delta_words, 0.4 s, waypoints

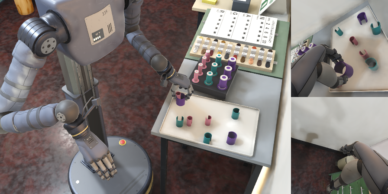R -174 952 617, 0 100 0, 74 0 -67, 96, tips 15 -12 123, 21 106 124, 4 106 125, -13 107 122, -28 104 102. L 138 1118 1077, 0 100 0, -100 0 2, 36, tips 15 -19 124, 24 -70 125, 6 -70 125, -10 -40 61, -21 -40 55. Base. Camera 1234, -2 72 69, 100 3 0

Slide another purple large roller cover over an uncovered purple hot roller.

R left 1 L right 72 up 39 away 57 cw 1 close 14t502472493i498512497m500514495r500499496l500500497
